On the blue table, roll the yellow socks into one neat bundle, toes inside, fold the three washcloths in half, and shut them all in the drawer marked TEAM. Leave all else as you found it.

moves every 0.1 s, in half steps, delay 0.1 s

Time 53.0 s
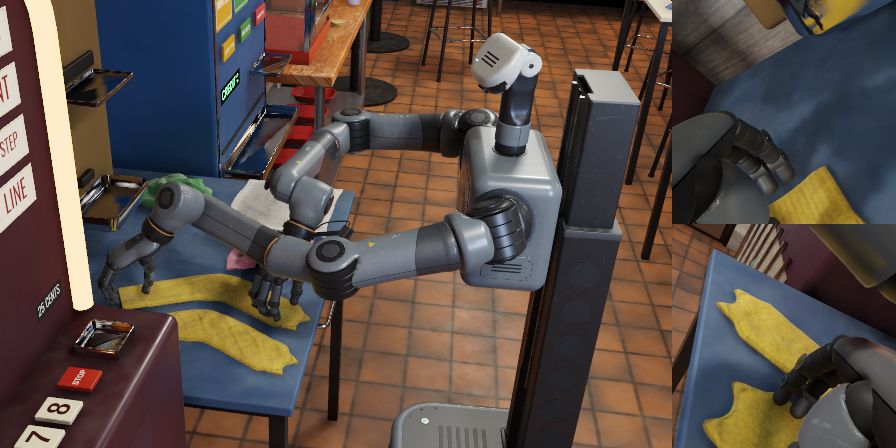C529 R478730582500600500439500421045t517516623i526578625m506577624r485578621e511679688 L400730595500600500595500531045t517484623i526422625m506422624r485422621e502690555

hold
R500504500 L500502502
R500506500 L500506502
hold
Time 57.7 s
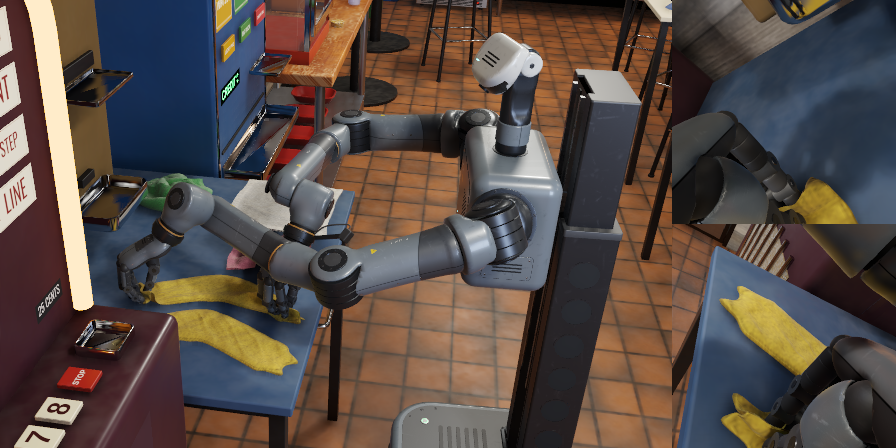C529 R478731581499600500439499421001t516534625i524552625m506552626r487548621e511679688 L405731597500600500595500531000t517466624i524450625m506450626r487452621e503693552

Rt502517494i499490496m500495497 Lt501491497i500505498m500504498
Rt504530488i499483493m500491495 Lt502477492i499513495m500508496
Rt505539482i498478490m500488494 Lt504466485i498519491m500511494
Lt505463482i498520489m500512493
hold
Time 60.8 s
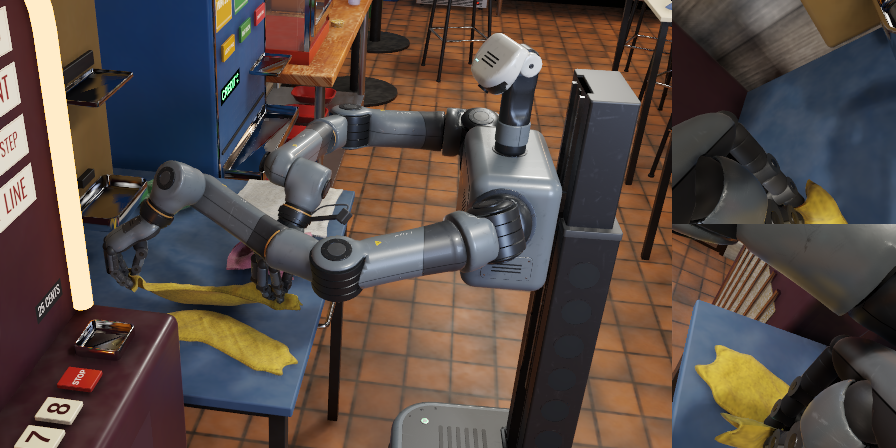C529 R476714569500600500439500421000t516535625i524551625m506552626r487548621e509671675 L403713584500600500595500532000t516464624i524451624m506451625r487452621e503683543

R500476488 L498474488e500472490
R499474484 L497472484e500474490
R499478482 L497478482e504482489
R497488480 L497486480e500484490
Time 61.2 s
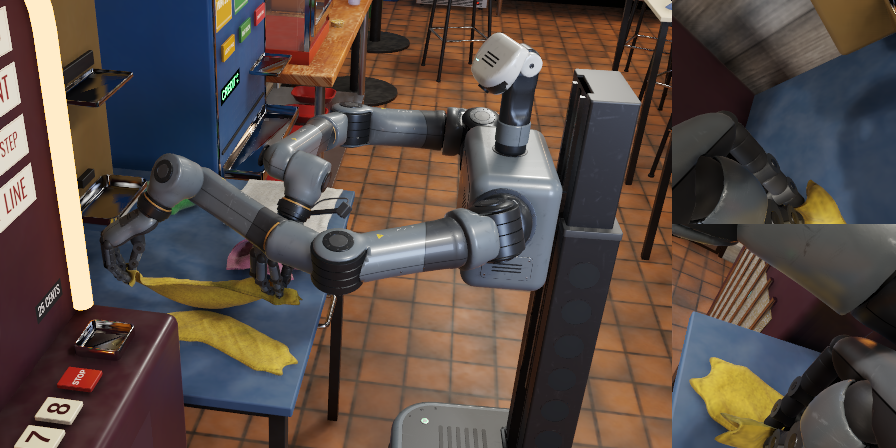C529 R476709566500600500439500421000t516535625i524551625m506552626r487548621e509668672 L402708581500600500595500532000t516464624i524451624m506451625r487452621e503677541

R497500478 L497502478
R497514478 L496512476
R497524478 L496522474
R496530476 L496530476
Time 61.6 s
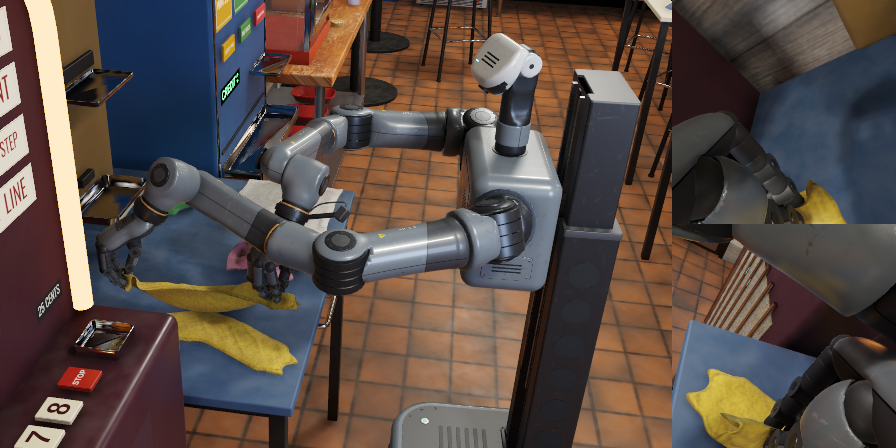C529 R475710562500600500439500421000t516535625i524551625m506552626r487548621e509669668 L401710577500600500595500532000t516464624i524451624m506451625r487452621e503677539

R495532479 L497532478
R497532478 L499530478
R497528480 L499528478
R497528480 L497528480
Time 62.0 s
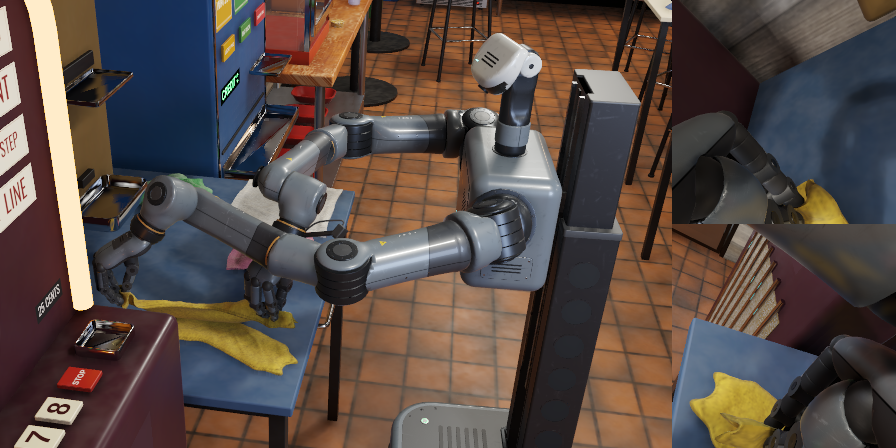C529 R474718556500600500439500421000t516535625i524551625m506552626r487548621e509672662 L401717572500600500595500532000t516464624i524451624m506451625r487452621e505681536

R499528482 L497528478
R497528482 L497530480
R497528484 L497528482
R498530486 L497530484
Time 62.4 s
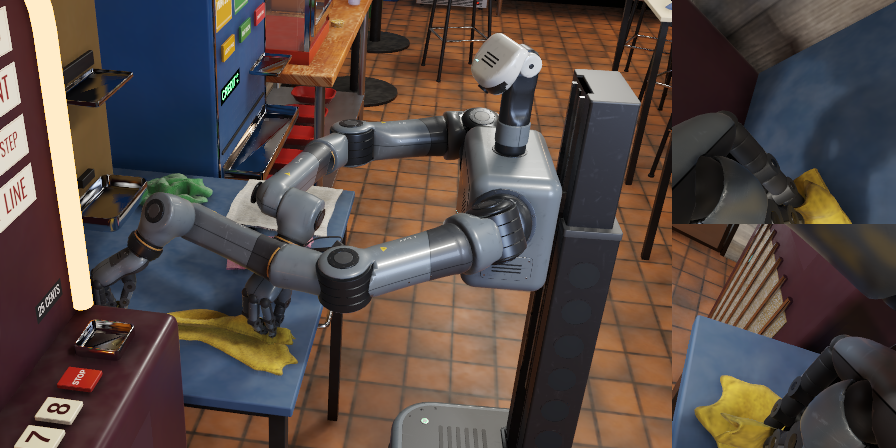C529 R474724553500600500439500421000t516535625i524551625m506552626r487548621e510675658 L400724567500600500595500532000t516464624i524451624m506451625r487452621e506683535

R498528488 L500528486
R498524490 L500524490
R501520492 L501520492
R501514496 L499514494
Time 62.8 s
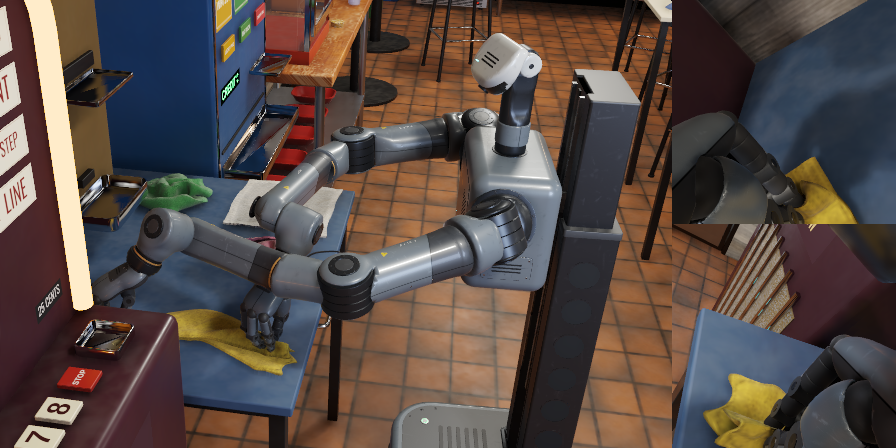C529 R473730550500600500439500421000t516535625i524551625m506552626r487548621e511677655 L400729565500600500595500532000t516464624i524451624m506451625r487452621e507686534

R500508498
hold
hold
hold
R500500500500500498500t505533485i499482492m500491495r500503500 L498500500t505469486i499516492m500508495r500498500
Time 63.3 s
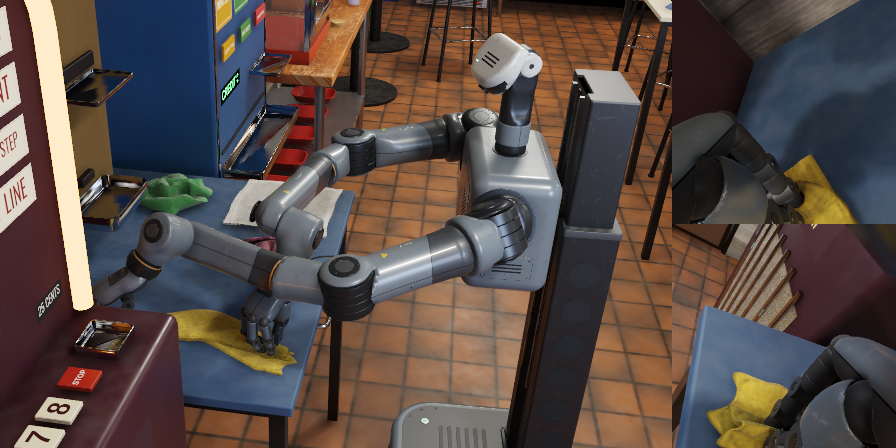C529 R473731550499600500439500421000t516535625i524551625m506552626r487548621e511678655 L400730564500600500595500532000t516464624i524451624m506451625r487452621e507686534

R498502500t502512494i500500499m500505498r499511501 L496500499t502489495i500499499m500492499r499489501
R498502498t501487499i502522501m500517500r498527501 L494500499t501513500i502481502m500480500r497471502
Rt501478500i503527500m500521500r497531501 L493500497t501523500i503473500m500470501r497469501
Rt501474500i503527498m500518499r498521499 L495500497t501528500i503473499m500476499r498480499
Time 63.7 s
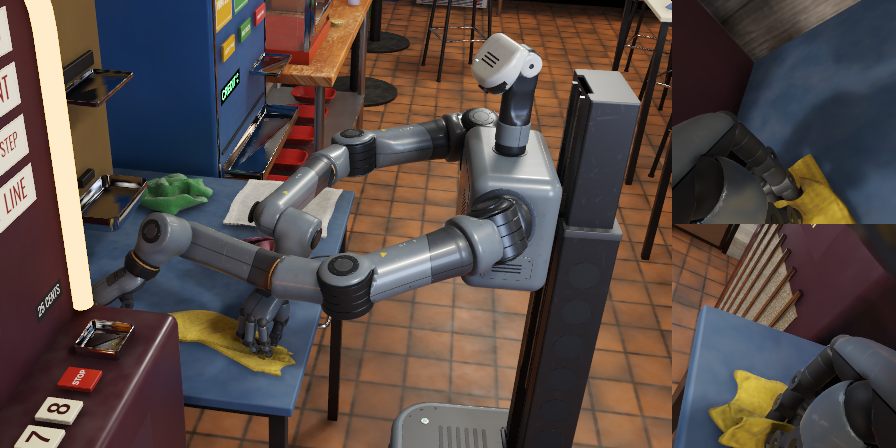C529 R473731550500600500439500421021t517528623i525566626m506566625r485571622e511678655 L398730564500600500595500532020t517471623i525436626m506433626r485428623e506686535

R500500498t500485500i502520497m500518499 L496500499t500516500i502484499m500487499r499493498
Rt500495500i501510498m500514499 L496500499t500505500m500497499
R500500498i500501500m500506500 L496500499i500499500
Rt500501500i500496501m500500501 L496498499
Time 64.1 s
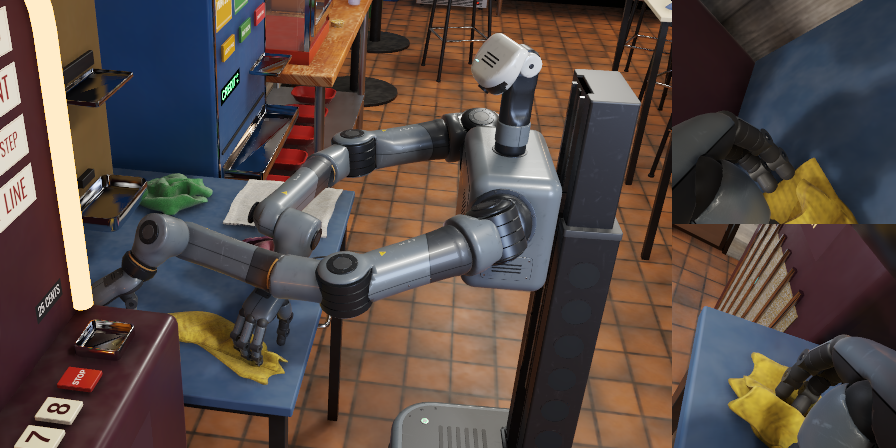C529 R473731549500600500439500421054t517513624i527584623m506583624r484580621e511678654 L397730564500600500595500532049t517486623i527420625m506421625r485421621e506686536

Ri499495502m500497501 L494498499i500501500
R498500500i500497501m500497501 L493500497
R498500498 L495500497
Rm500498500 L496500499
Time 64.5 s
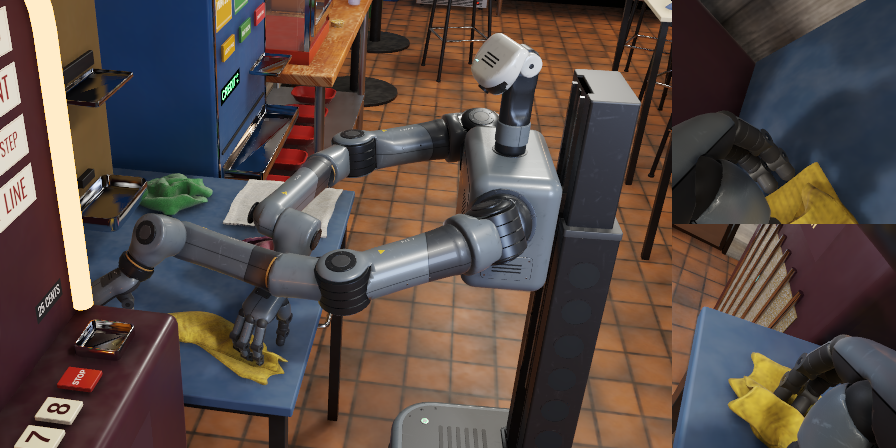C529 R473731549500600500439500421049t517514623i527580625m506580625r484580621e511678654 L396730563500600500595500532049t517486624i526421625m506421625r485421621e505686537

L494500499
R498500500 L494500499
R498500498 L496498499
Rm500500499
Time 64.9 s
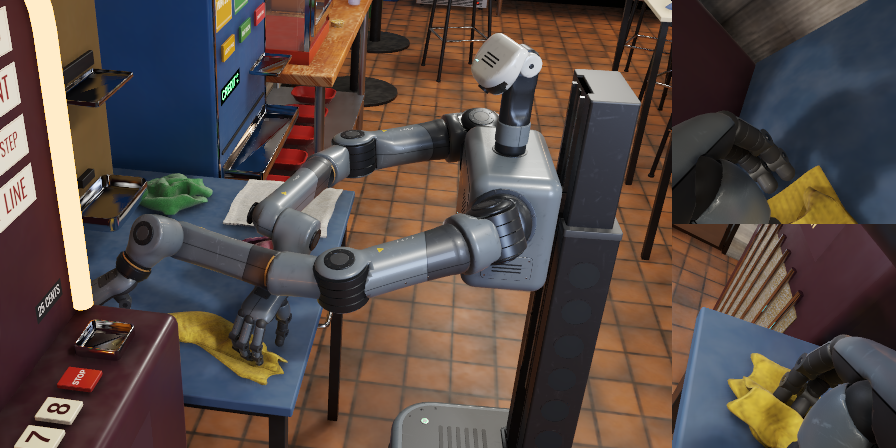C529 R472731549500600500439500421048t517514623i526579625m506579625r484580621e511678654 L395730563500600500595500532049t517486624i526421625m506421625r485421621e505685539

hold
hold
Rm500501500
R500496500 L500494500e499486496
R502486500 L500486500e497480496
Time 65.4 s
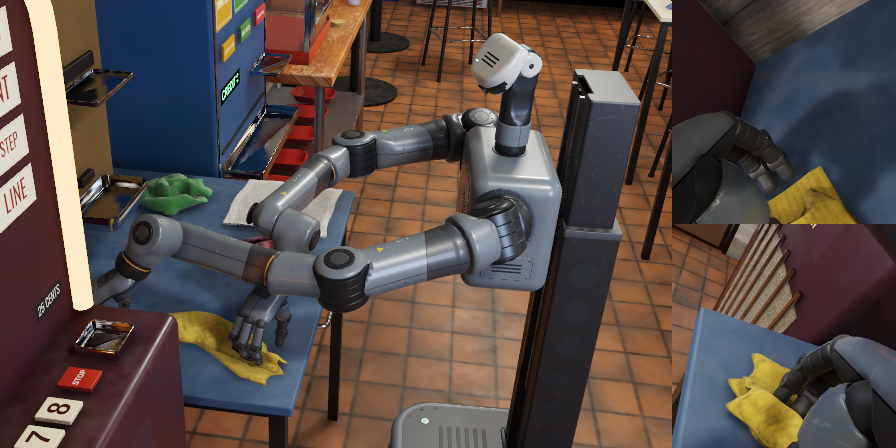C529 R472731549500600500439500421048t517514623i526579625m506579624r484580621e511678653 L395730563500600500595500532049t517486624i526421625m506421625r485421621e504685539

R502478502e500496502 L500478500e497482496
R500476502 L500476500e501482496
R498476500 L500474500e499480496
R500476500 L500476500e498480498
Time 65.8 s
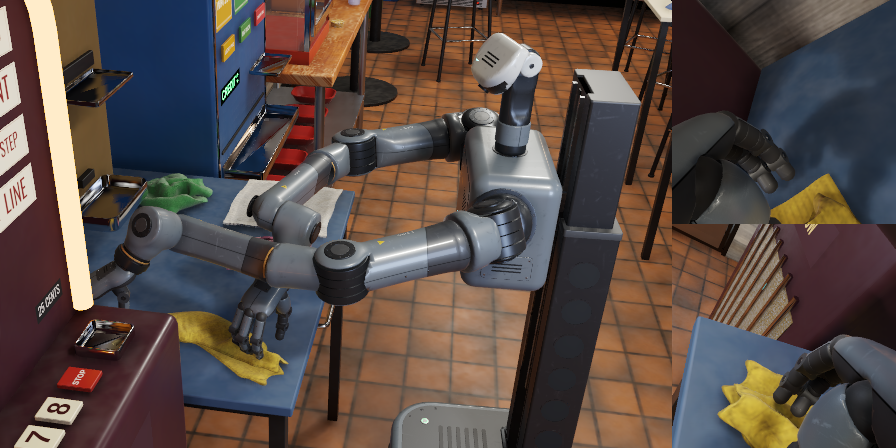C529 R472726549500600500439500421048t517514623i526579625m506579624r484580621e511677654 L395726563500600500595500532048t517486624i526421625m506421625r485421621e504681538

R502482500 L500482500e502484498
R500490500
hold
L500500500
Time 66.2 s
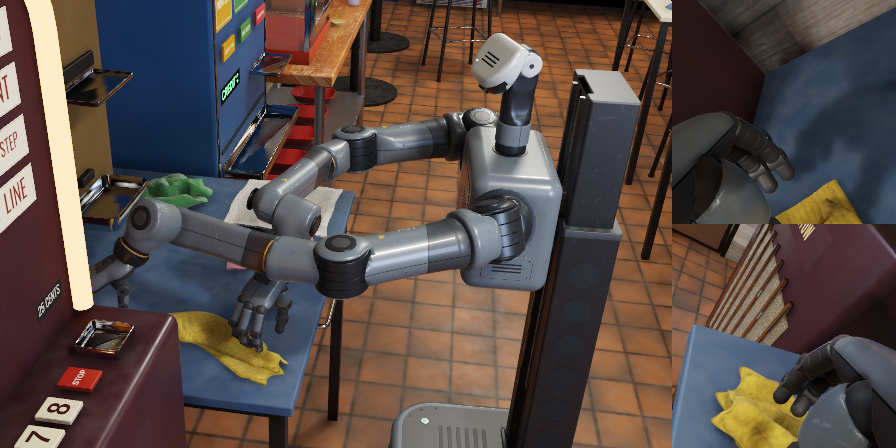C529 R472723549500600500439500421048t517514623i526579625m506579624r484580621e511675654 L395723563500600500595500532048t517486624i526421625m506421625r485421621e504678538

hold
R503496508 L508494499500502500500t500501500i500499500m500499500r500498500
R503490522498500502500 L517488493500508500500
R504482540495502505500 L533480489500514500500
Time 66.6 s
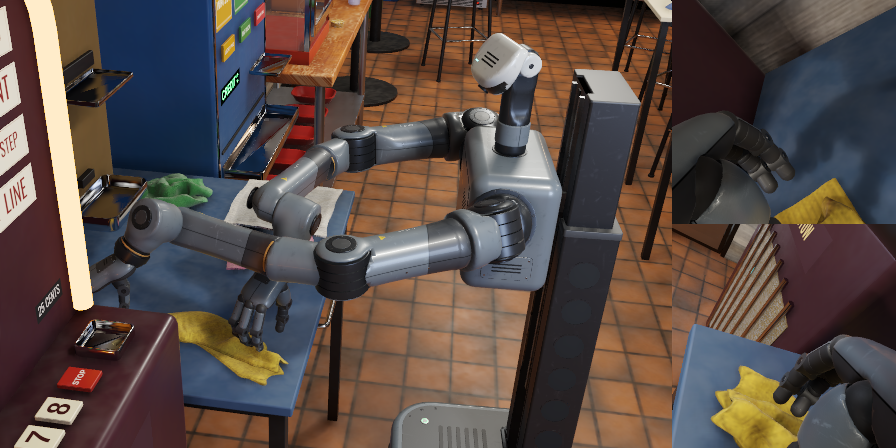C529 R473722551500600499439499421048t517514623i526579625m506579624r484580621e510675656 L396721562500600500596500529049t517486624i527421625m506420625r484420621e505678535

R505476556493502505500 L546472485500522500500
R506472566493502505500 L558468481500526498500
R507472570493502507500 L568466479502530498500
R507476570491502507500 L573472476502532498500
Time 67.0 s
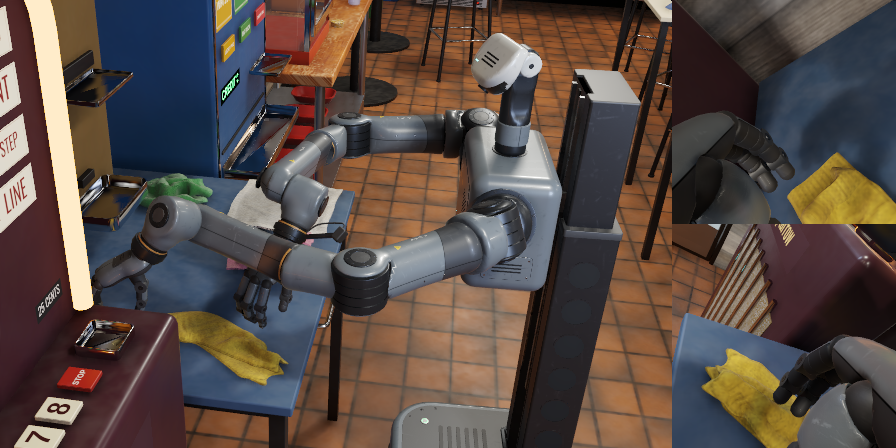C529 R474717564494600494438491422048t517514623i526579625m506579624r484580621e509673673 L408715558500600500599500511050t517487624i527420625m506420625r484420621e514675519

R506484566491502507500 L577482476500532498500
R505492558491504507500 L579492477500532498500
R503498554491504507500e514512563 L581496477502532498500
R504500548491502507500 L583498477502532498500
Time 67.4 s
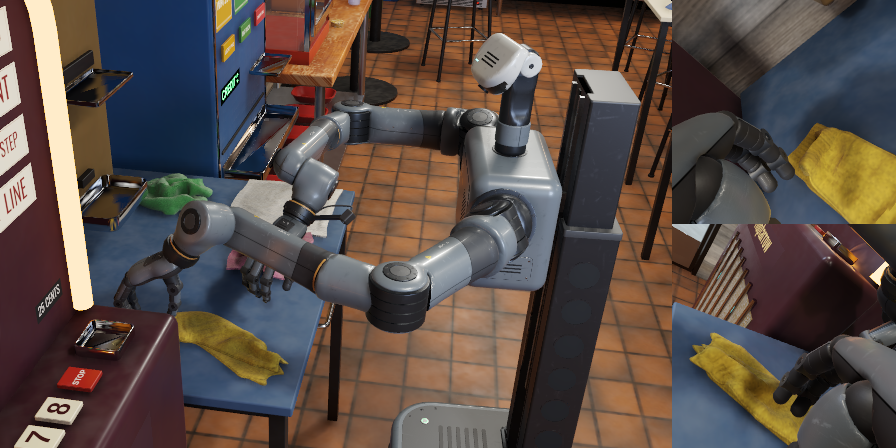C529 R474715575489599487437483424048t517514623i526579625m506579624r484580621e510673686 L423712553499600499600501490050t517487624i527420625m506420625r484419621e525672508

R505500546489502508500 L587500476502532498500
R505500544489502508500 L589500476502532498500
R504500540489502510500 L589498476502532500500
R504502538491502509500 L588498478502532500500
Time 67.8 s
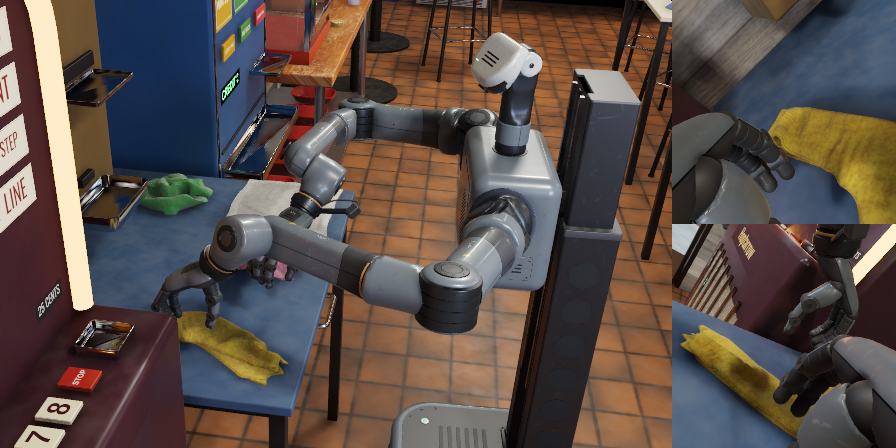C529 R475714586481596478437471428048t517514623i526579625m506579624r484580621e515676702 L444712547499600500593501464050t517487624i527420625m506420625r484419621e548662496

R502502536491502507500 L586500480500530498500
R501502534491502507500 L584508481500528498500
R501504532491502507500 L582520481500524498500
R499508531493502505500 L578532483502520500500
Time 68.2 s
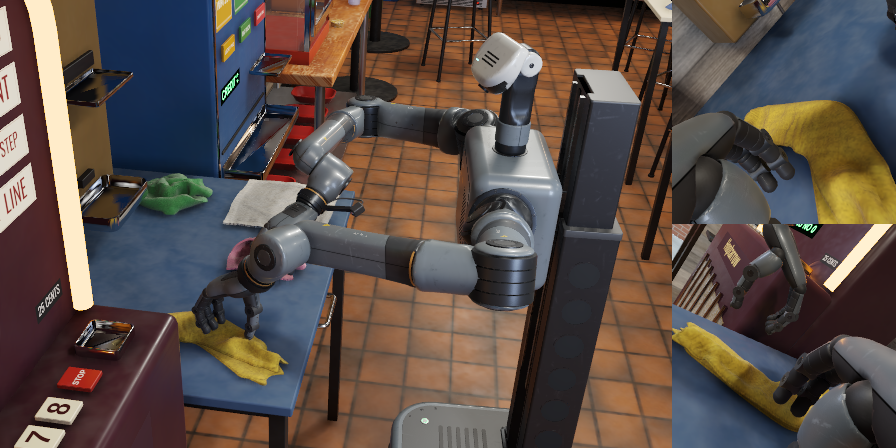C529 R475715592476593473438464430048t517514623i526579625m506579624r484580621e519678709 L461714544499600499585500447050t517487624i527420625m506420625r484419621e560653495

R498510527495502505500 L570540485502518500500
R499510520497502505500 L557538487500516498500
R500508514496500503500 L541530491500512498500
R499506506 L525520494
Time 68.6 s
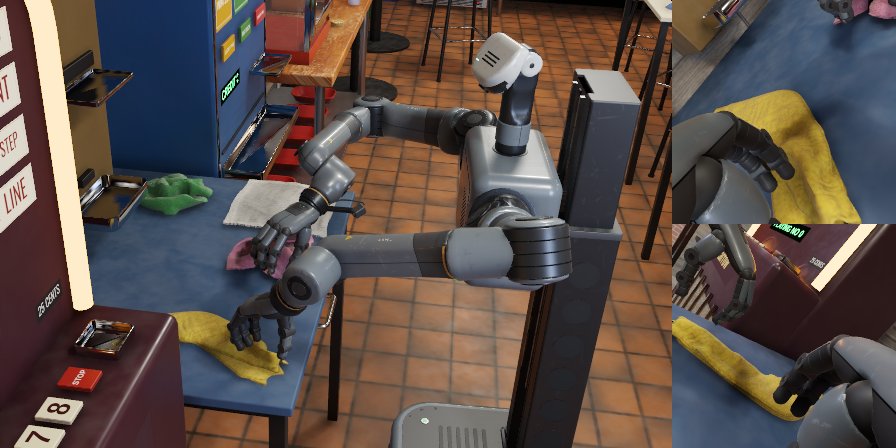C529 R475717598472591469439459433048t517514623i526579625m506579624r484580621e523680715 L475722541499600500577500437050t517487624i527420625m506420625r484419621e572644497

L512510496
R500500502500502500500
hold
R500500500
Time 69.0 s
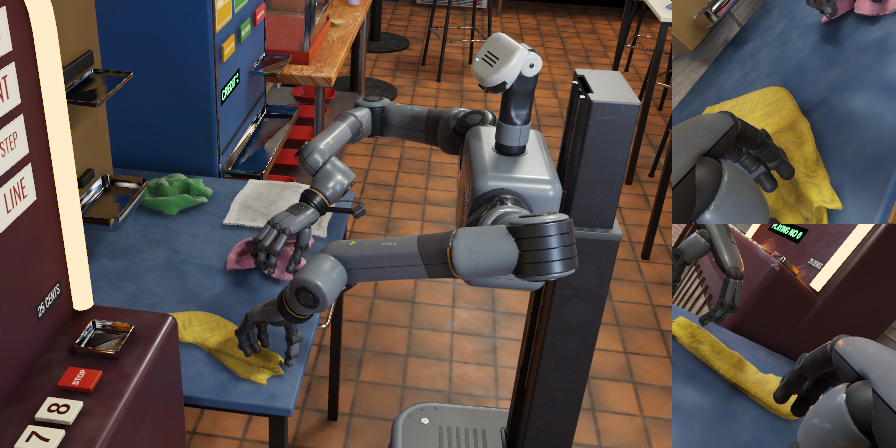C529 R475717598472591469439458433048t517514623i526579625m506579624r484580621e524681716 L477724540500600500576500436050t517487624i527420625m506420625r484419621e574642498

hold
L500502502
L502506502500502500500
L503512504
L503516506
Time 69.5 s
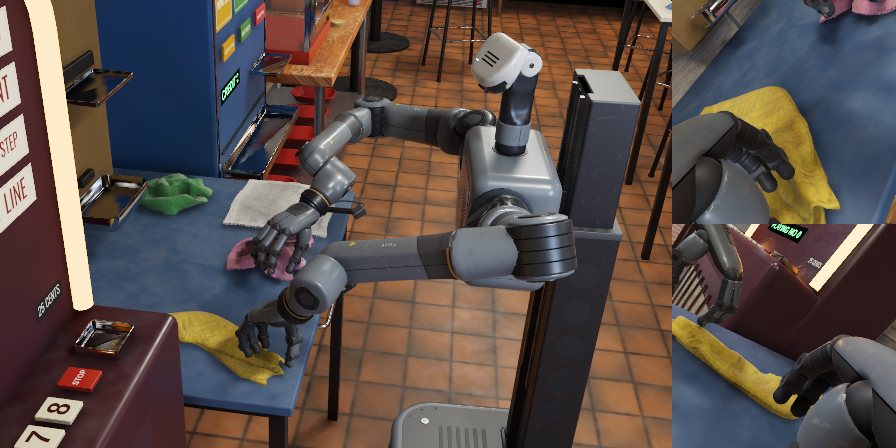C529 R475717598472591469439458433048t517514623i526579625m506579624r484580621e524681716 L477725541500600500576500435050t517487624i527420625m506420625r484419621e573643497

L505520505
L505520505
L505518505
L503514504
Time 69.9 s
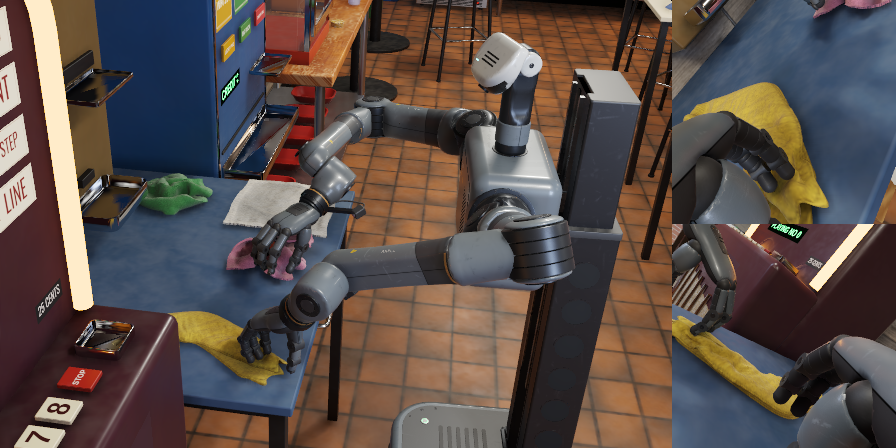C529 R475717598472591469439458433048t517514623i526579625m506579624r484580621e524681716 L478729542500600500576500435050t517487624i527420625m506420625r484419621e572643497

L502508502
hold
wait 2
L500502500
L500504500
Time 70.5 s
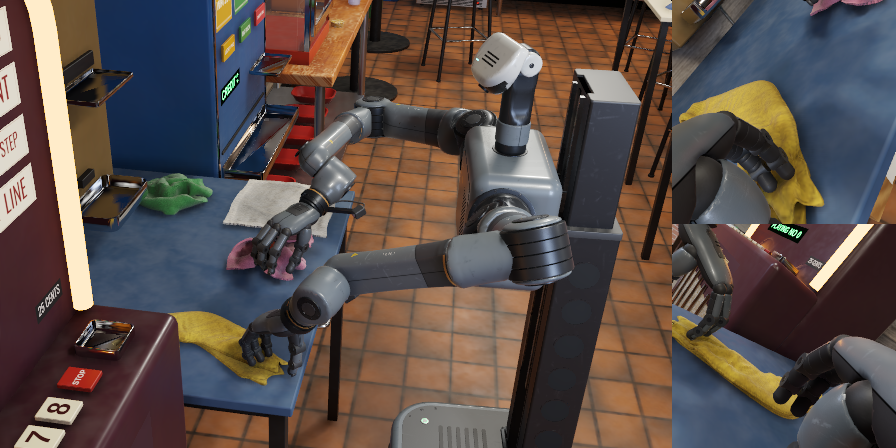C529 R475717598472591469439458433048t517514623i526579625m506579624r484580621e524681716 L479730542500600500576500435050t517487624i527420625m506420625r484419621e572644497

L500504500
hold
hold
hold
L502504498505500505500
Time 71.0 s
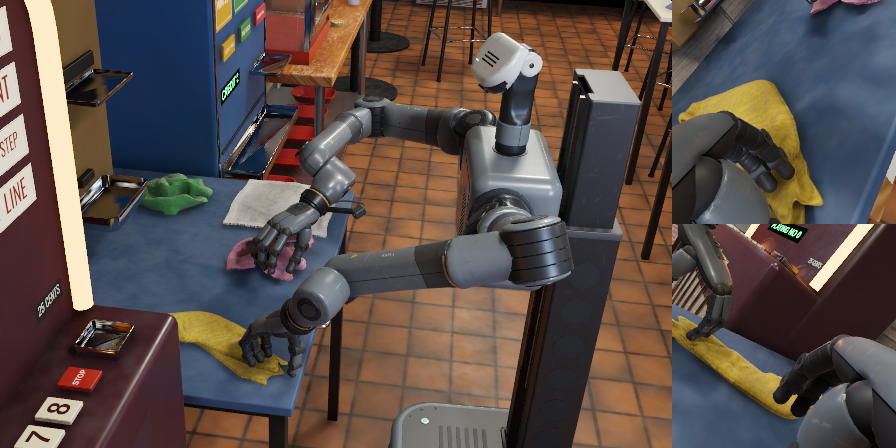C529 R475717598472591469439458433048t517514623i526579625m506579624r484580621e524681716 L478730542500600500576501435050t517487624i527420625m506420625r484419621e572644497

L504506497508500513500
L502504498507500509500
L500502500503500504500
L500502500
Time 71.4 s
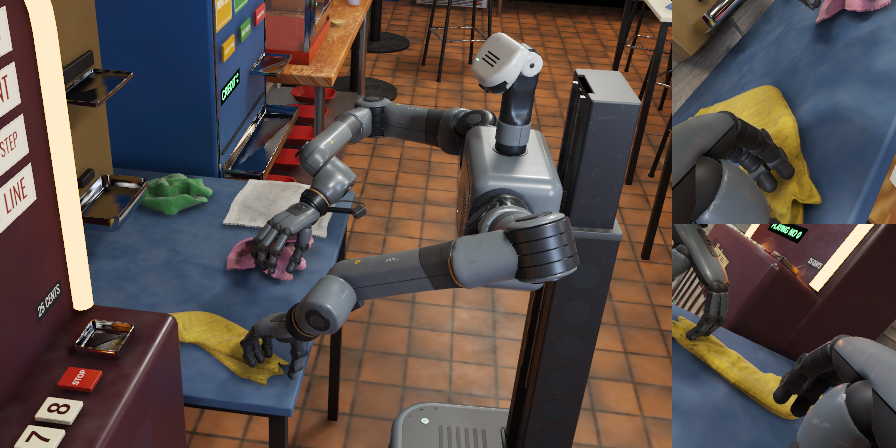C529 R475717598472591469439458433048t517514623i526579625m506579624r484580621e524681716 L479731542494600505576508435050t517487624i527420625m506420625r484419621e573643497

hold
Lt499499500
Lt500497500i500503500m500503500r500503500
L498502502t500491500i499508500m500509500r501509500
L494502503t500488500i499512500m500512500r501512500
L494502503t500488500i499512500m500512500r501512500
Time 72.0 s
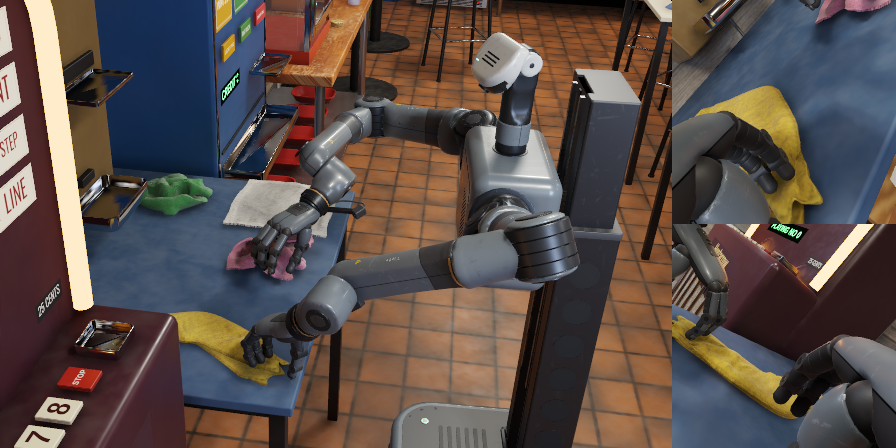C529 R475717598472591469439458433048t517514623i526579625m506579624r484580621e524681716 L478731542494600505576508435041t517483624i526424625m506425625r485425621e573643497

L494502503500500502500t500491500i499505500m500506500r501506499
L496502503t500497500i500505500m500504500r500504499
L496502503502500500500i500501500m500501500r500502500
L495502505t501490497i499508498m500505498r501506500
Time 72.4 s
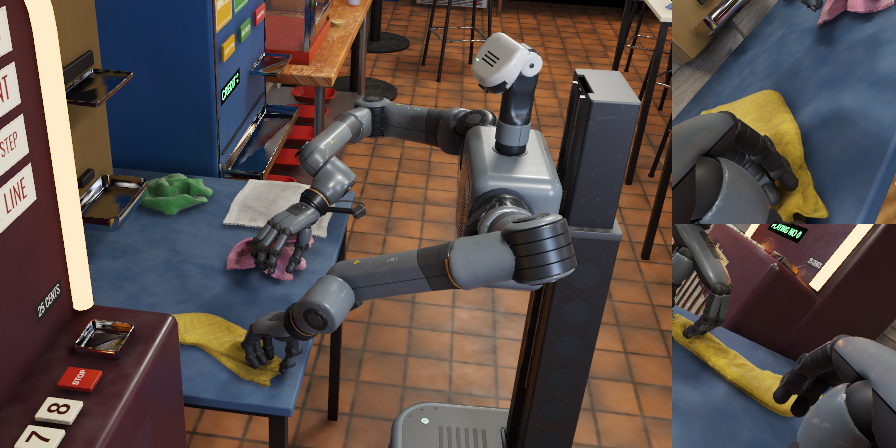C529 R475717598472591469439458433048t517514623i526579625m506579624r484580621e524681716 L477731543493600506576509435023t517473624i525432625m506434625r486434621e573643497

L495502505t502478493i499514496m500508497r501506500
L495500505500500502500t502476491i499514495m500508497
L496500503t501487496i499509498m500505499r500503500
Lt500498500i500503500m500501501r500503500
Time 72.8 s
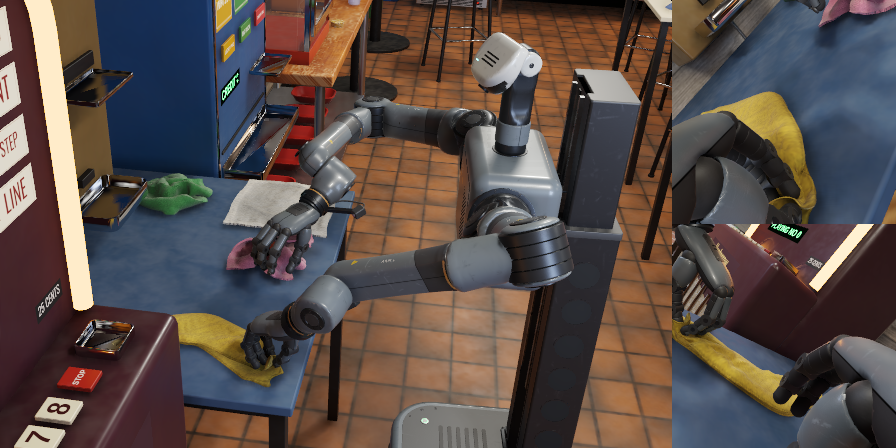C529 R475717598472591469439458433048t517514623i526579625m506579624r484580621e524681716 L476731544492599507576510435000t518457619i525443622m506442622r486440621e572644497

Lt500503502i500501501
Lt500504502r500504500
Lt500504502m500500501
Lt500504502i500500501r500503500
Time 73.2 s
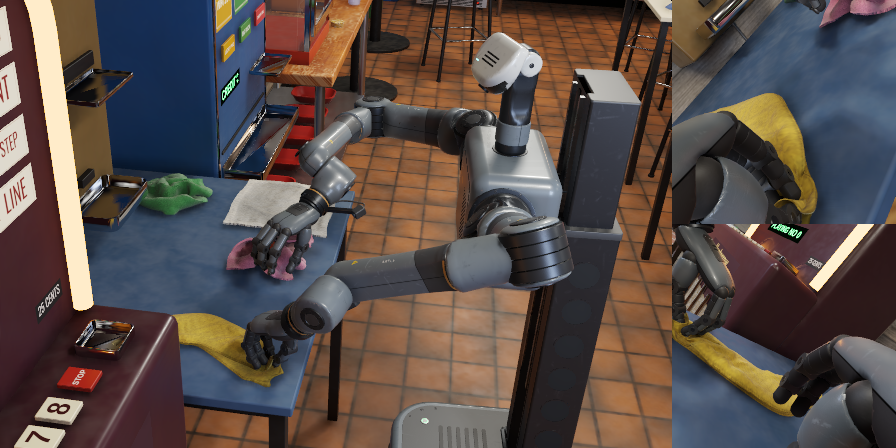C529 R475717598472591469439458433048t517514623i526579625m506579624r484580621e524681716 L476731544492599507576510435001t517461621i524443623m506442623r487443621e572644497

Lt500504502i500499501r500502500
Lr500502500
Lm500501500r500502500
hold
L498500500t500501500
L495494497t500506500i501494501m500495501r499494501
L494490491500500498500t499515501i501484502m500485502r499485501
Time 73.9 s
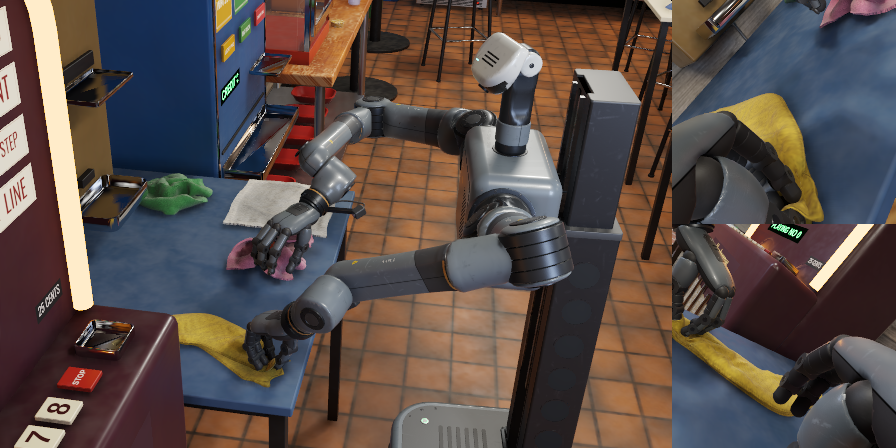C529 R475717598472591469439458433048t517514623i526579625m506579624r484580621e524681716 L476731544492599507576510435006t517465623i524443624m506443624r487447621e572644497

L498492490t500520501i502481501m500484501r498475500
L503498493500500502500t500516500i502483500m500482500r498481499
L505500495r499488499
L507500495r499494500
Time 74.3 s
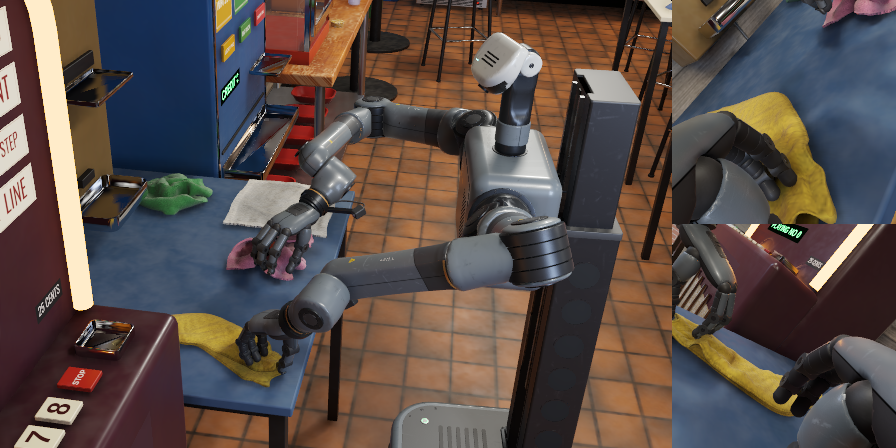C529 R475717598472591469439458433048t517514623i526579625m506579624r484580621e524681716 L476730542492599507576511435044t517484624i526423625m506424625r485424621e572644497

L507500495502500502500
L505502495r500498500
L505502495
L505500495
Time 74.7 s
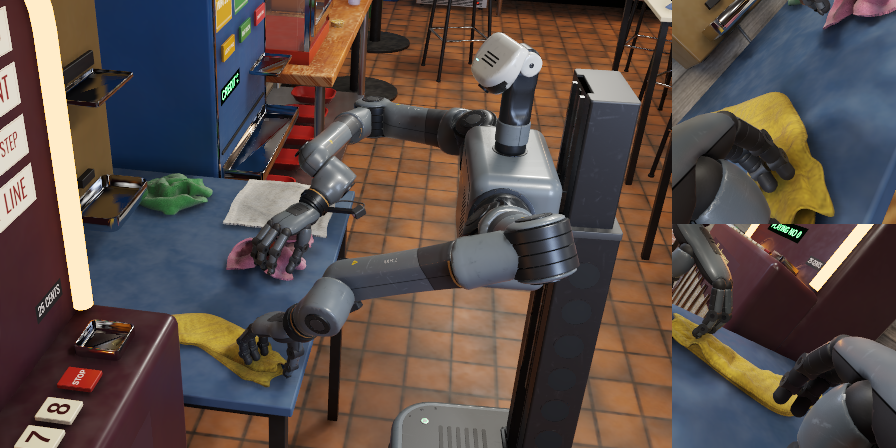C529 R475717598472591469439458433048t517514623i526579625m506579624r484580621e524681716 L477730542491599508575512435049t517486623i527420625m506420625r484420621e574643497

L506500497
L506500497500500502500
L506500497
L504502497502500502500
